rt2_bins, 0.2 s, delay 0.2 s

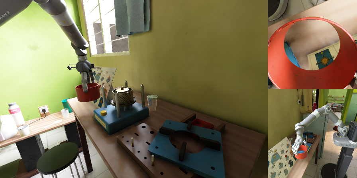R 576 361 202, 0 0 -100, 55 83 0, 152, tips 0 -91 176, 30 79 178, 0 86 178, -30 78 178. Base. Camera 233 -449 400, 67 69 -28, 70 -71 -7

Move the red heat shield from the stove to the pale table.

0 120 131 100 128 128 128 24 128 128 128 128 128 128 128 128 128 128 128 128 128 128 128
